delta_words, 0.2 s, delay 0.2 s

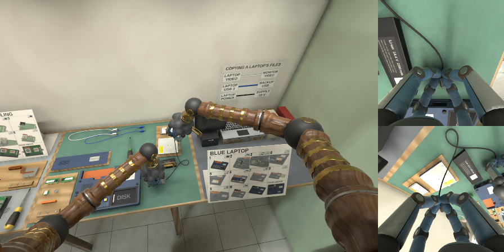R -81 762 641, -37 91 21, -91 -30 -29, 3, tips 0 -10 176, 12 -1 177, 3 12 177, -13 -2 179. L -180 934 446, 0 100 0, 82 0 -58, 9, tips 0 13 177, 12 0 177, 2 -15 178, -14 2 178. Base. Camera 952, 0 73 68, 100 0 0

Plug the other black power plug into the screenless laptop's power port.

R right 0 close 3t500504498i492501496m498493496r510502494 L right 0 tipaway 0 close 9t500498499i497500498m498507497r507498497
